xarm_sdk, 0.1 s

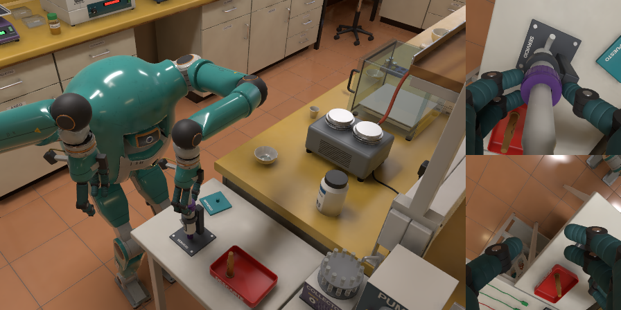R 441 -314 301, 0 0 -100, -68 73 0, 39, tips 0 -29 145, 12 28 146, -12 28 146. L 472 -78 155, 0 0 -100, -38 92 0, 34, tips 0 26 145, 12 -26 146, -12 -24 147. Base. Camera 1100 -540 968, -55 54 -64, 68 73 3
right.set_servo_cartesian([440.9, -313.6, 300.8, 179.8, 0.2, -137.1])
right.set_gripper_position(266)
right.move_thumb(0.0, -28.9, 145.4)
right.move_index(11.5, 27.7, 146.3)
right.move_middle(-11.5, 27.6, 146.4)
left.set_servo_cartesian([472.2, -78.4, 154.5, -179.9, -0.3, -157.6])
left.set_gripper_position(231)
left.move_thumb(0.0, 26.2, 145.3)
left.move_index(11.5, -26.2, 146.4)
left.move_middle(-11.5, -24.2, 146.5)
base.move(0.0, 0.0, 0.0)

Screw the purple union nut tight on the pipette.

right.set_servo_cartesian([440.8, -313.4, 300.9, 179.8, 0.2, -137.1])
right.set_gripper_position(265)
right.move_thumb(0.0, -29.0, 145.3)
right.move_index(11.5, 28.1, 146.3)
right.move_middle(-11.5, 27.2, 146.4)
left.set_servo_cartesian([470.5, -79.3, 154.0, -180.4, -0.2, -133.6])
left.set_gripper_position(281)
left.move_thumb(0.0, 29.3, 145.3)
left.move_index(11.5, -29.0, 146.4)
left.move_middle(-11.5, -29.2, 146.5)
base.move(-0.1, 0.1, 0.0)
